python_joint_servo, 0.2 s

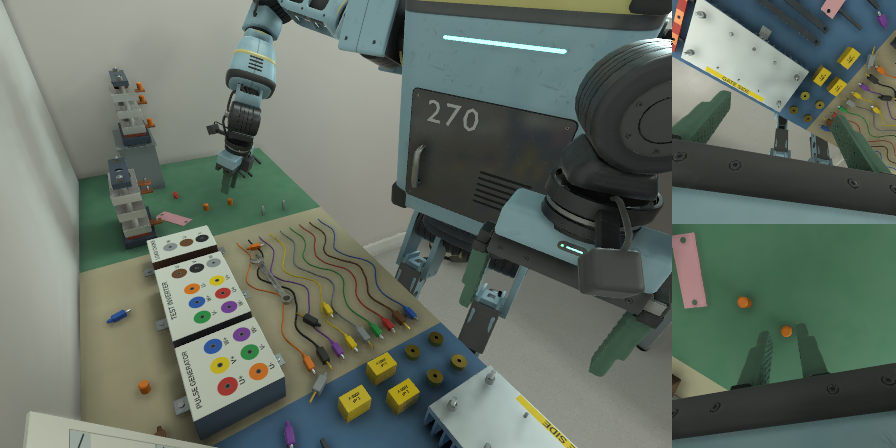R joints 31 105 -74 120 42 -42 115, 205 -589 59, 14 -31 -94, -91 -42 0, 27. L joints 95 44 -78 117 -90 99 -107, 393 180 268, 0 0 -100, 0 -100 0, 110. Torso joints 505. Base. Camera 691 167 529, -65 -50 -56, -63 77 4
right.servo_j([0.536, 1.833, -1.296, 2.102, 0.734, -0.735, 2.012])
right.gripper.move(0.027)
left.servo_j([1.656, 0.764, -1.362, 2.044, -1.571, 1.728, -1.868])
left.gripper.move(0.110)
torso.move(0.505)
base.move(0.000, 0.000, 0.000)

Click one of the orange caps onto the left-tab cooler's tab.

right.servo_j([0.530, 1.787, -1.317, 2.066, 0.684, -0.730, 2.046])
